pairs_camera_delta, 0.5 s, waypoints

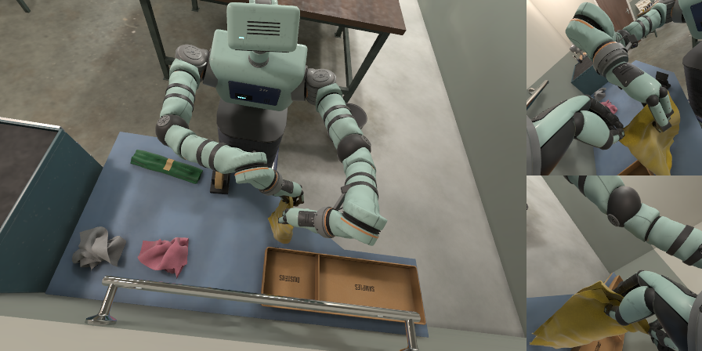R 74 74 683, 2 56 83, 100 3 -4, 0, tips 13 36 102, 18 47 105, 4 48 104. L 74 113 619, -10 27 96, 99 12 7, 0, tips 13 -36 102, 17 -45 104, 3 -46 104. Base. Camera 875, 11 -43 -90

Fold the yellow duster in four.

R: position x=+3 y=-1 z=-3 rotation rx=-0.2 ry=+0.1 rz=+0.0 thumb thumb_x=+1 thumb_y=+5 thumb_z=-2 index index_x=+0 index_y=-4 index_z=-1 middle middle_x=+0 middle_y=-1 middle_z=-1 | L: position x=+4 y=-1 z=-3 rotation rx=+0.0 ry=+0.2 rz=-0.1 thumb thumb_x=+1 thumb_y=-5 thumb_z=-2 index index_x=+0 index_y=+3 index_z=-1 middle middle_x=+0 middle_y=+0 middle_z=+0 | base forward=+0 left=+0 turn_left=+0.0
